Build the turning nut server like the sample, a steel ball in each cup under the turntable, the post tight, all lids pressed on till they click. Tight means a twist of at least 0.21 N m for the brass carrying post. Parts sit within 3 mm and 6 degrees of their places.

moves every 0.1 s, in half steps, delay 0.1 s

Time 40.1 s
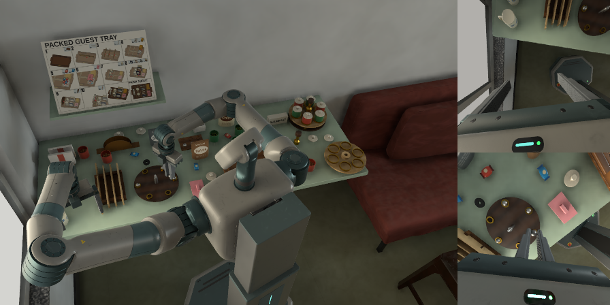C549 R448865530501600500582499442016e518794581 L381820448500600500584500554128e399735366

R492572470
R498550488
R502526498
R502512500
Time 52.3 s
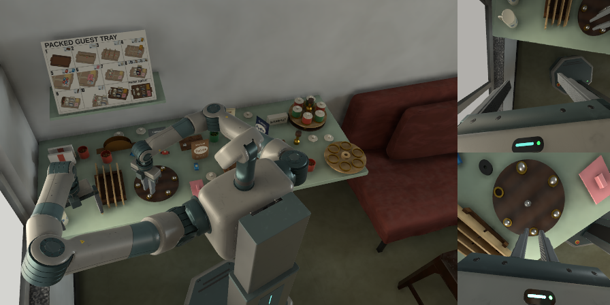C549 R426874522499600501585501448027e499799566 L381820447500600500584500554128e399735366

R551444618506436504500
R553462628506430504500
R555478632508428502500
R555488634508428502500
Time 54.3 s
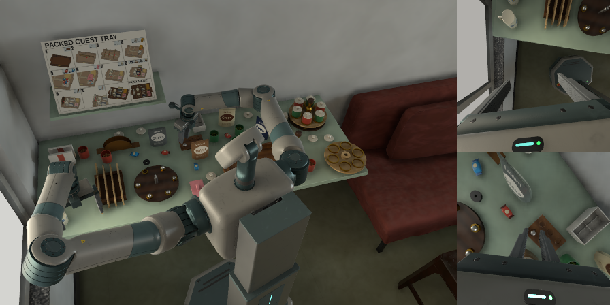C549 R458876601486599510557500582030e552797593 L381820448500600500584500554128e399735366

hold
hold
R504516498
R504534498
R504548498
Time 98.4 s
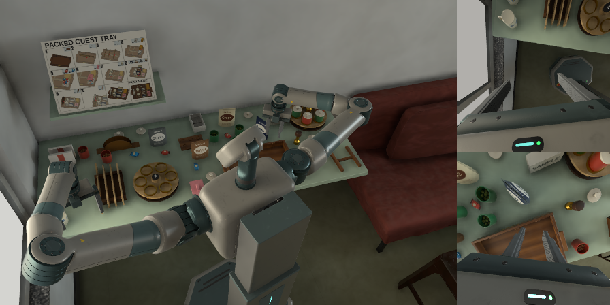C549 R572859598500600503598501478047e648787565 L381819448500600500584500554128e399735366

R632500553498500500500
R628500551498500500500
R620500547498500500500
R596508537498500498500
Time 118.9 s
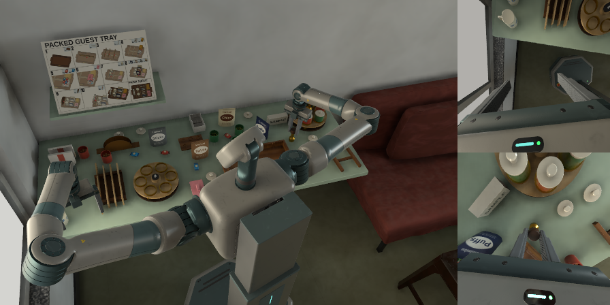C549 R598874617500600500582500443031e656791556 L381819448500600500584500554128e399735366

R476418488
R454400476
R426398462
R404410453e468488536 Le498500504
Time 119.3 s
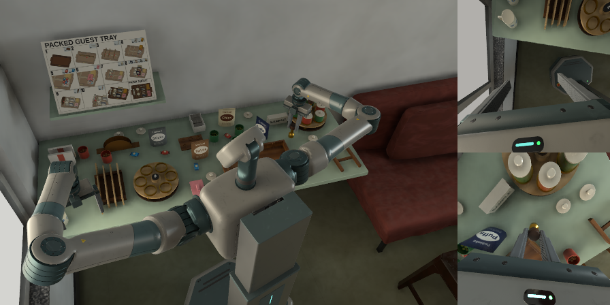C549 R595864616500600500582500443031e656790556 L382819448500600500584500554128e399735366

R390428445
R380442443
R376454439
R374464439
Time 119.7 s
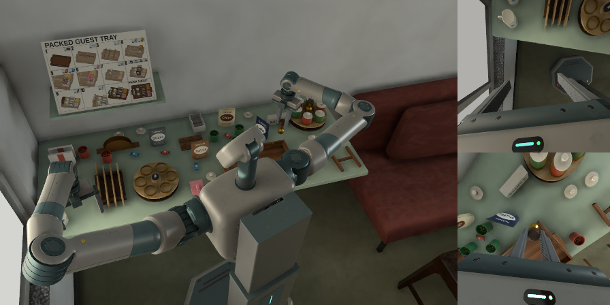C549 R578851608500600501582500443031e650789563 L381820448500600500584500554128e399735366

R374470437
R372476437e412492566
R372478437e404486567
R372482437
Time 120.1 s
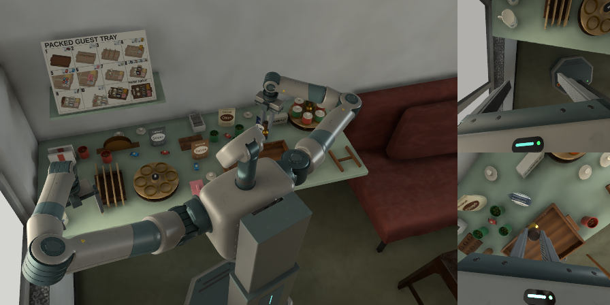C549 R554845597501600500582500443031e633787577 L381820448500600500584500554128e399735366

R372486435
R372490435
R372492435
R372494437e364490547
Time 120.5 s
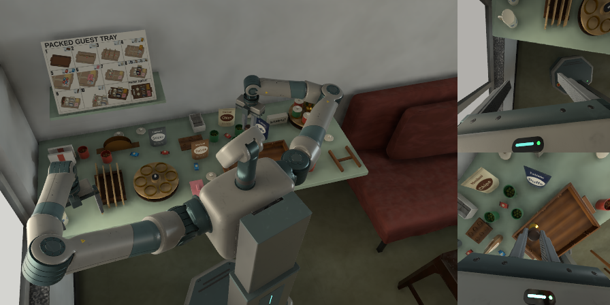C549 R534843588501600500582499443031e618786586 L381820448500600500584500554128e399735366

R372496437
R372496437
R370496437
R370498437
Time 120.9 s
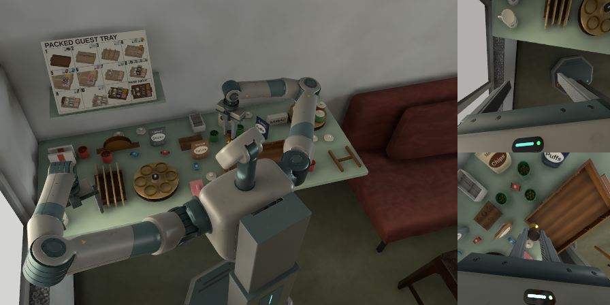C549 R512843578501600500582499443031e594784593 L381820448500600500584500554128e399736366

R372498437
R372498437
R372498437e358492491
R372498437e356490481
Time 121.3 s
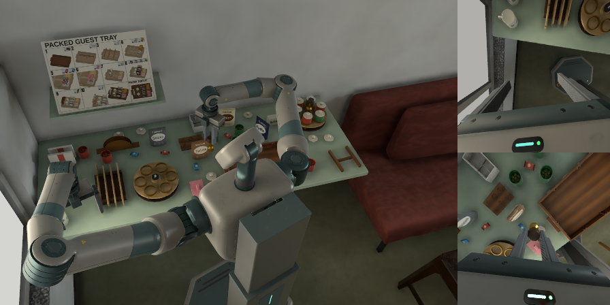C549 R490843568501600500582499443031e569784595 L381820448500600500584500554128e399736366

R374498437
R374498437
R374498439
R374496439
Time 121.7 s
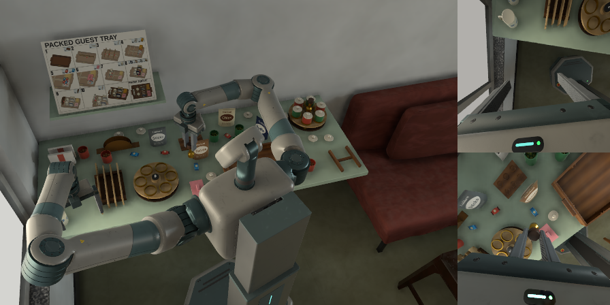C549 R468843557501600500582499443031e544782592 L381820448500600500584500554128e399735366

R374498439
R374498439
R382508443
R396518449
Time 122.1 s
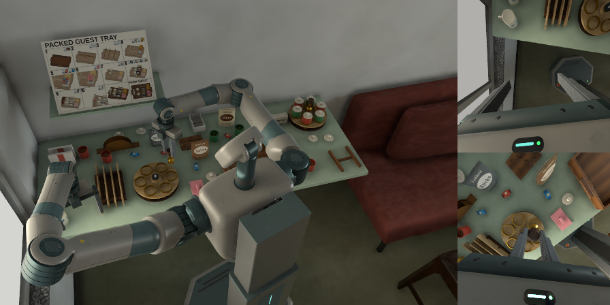C549 R446843547501600500582499443031e522782583 L381820448500600500584500554128e399735366

R428530464
R458534480
R484530492
R498524498
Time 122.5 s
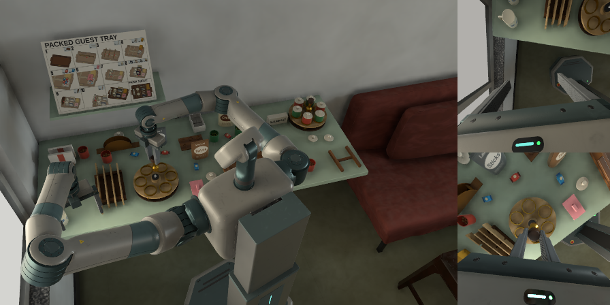C549 R431847540501600500582499443031e508784574 L381820447500600500584500554128e399735366

R502518500500500502500
R504514500
R502514500
R504512498
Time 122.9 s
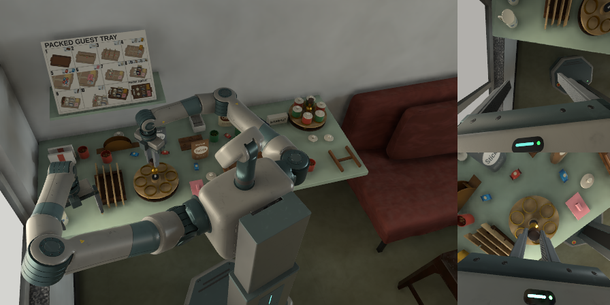C549 R430851540500600500582500443031e508787574 L381820448500600500584500554128e399735366

R502510500
R504506500
hold
hold
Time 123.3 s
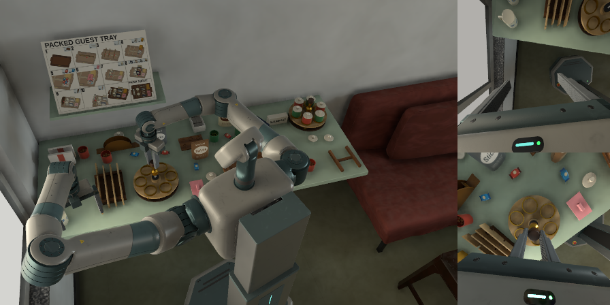C549 R430853540500600500582500443031e508788574 L381820448500600500584500554128e399735366

hold
R502498498
hold
R504498498
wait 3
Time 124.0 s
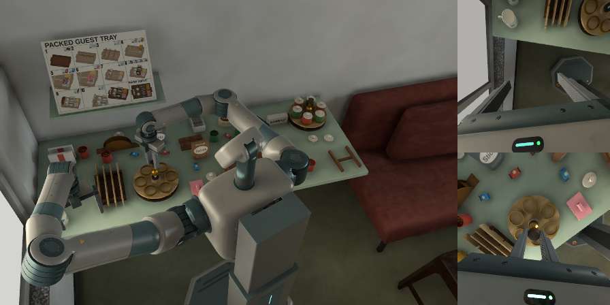C549 R430854540500600500582500443031e508788574 L381820448500600500584500554128e399735366

hold
R502500500
R502504500
R502510500
R502512500
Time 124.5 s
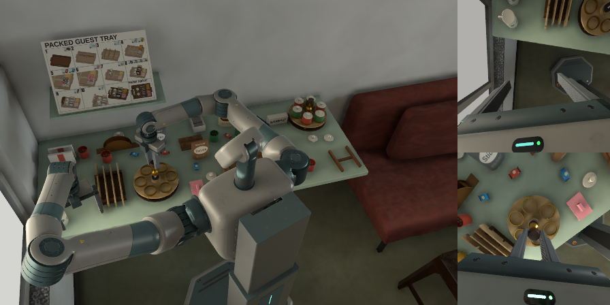C549 R430854540500600500582500443031e508788574 L381820448500600500584500554128e399735366

R502512500
R502512500
R502512500
R502512500
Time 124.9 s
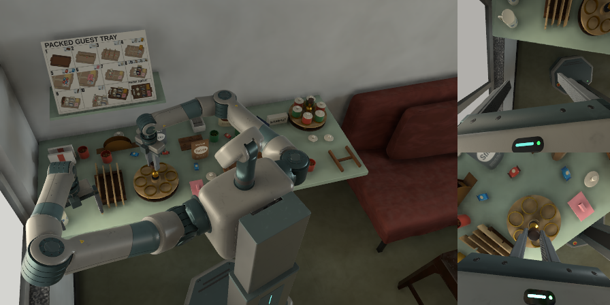C549 R430857540500600500582500443031e508790574 L381820448500600500584500554128e399735366

R502512500
hold
R502496500
R504496500
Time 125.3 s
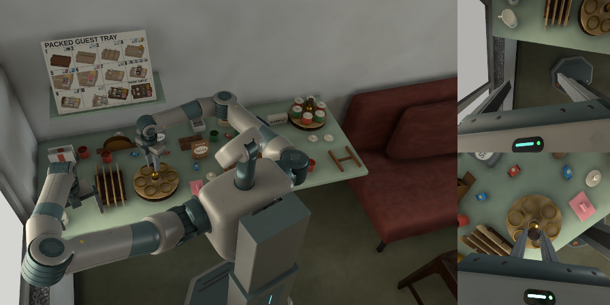C549 R430858540500600500582500443031e508791574 L381820447500600500584500554128e399735366

hold
hold
hold
hold
R504498500500548500500
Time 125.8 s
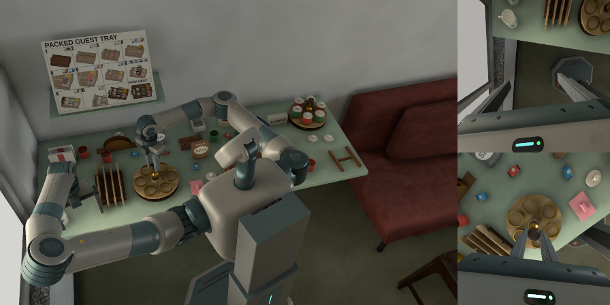C549 R430858540500600500582500443031e508791574 L381820448500600500584500554128e399735366

R504498500500594500500
R504498500500632500500
R504498500500644502500
R504498500500648502500
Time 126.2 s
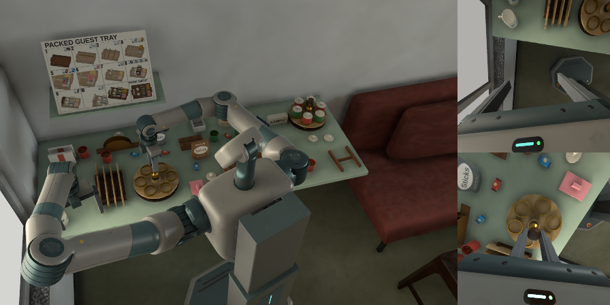C549 R430858540500600500543500410031e508791574 L381820448500600500584500554128e399735366

R504498500500648502500
R504498498500648500500
R506498498500648500500
R504498498500648500500
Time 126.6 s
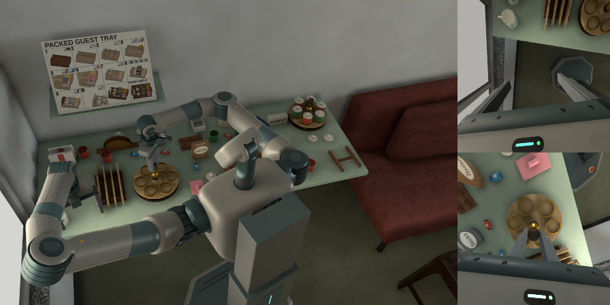C549 R430859540500600500460500408031e508792574 L381820448500600500584500554128e399735366

R504498498500648502500
R504498496500648502500
R504498496500648502500
R504498496498648502500
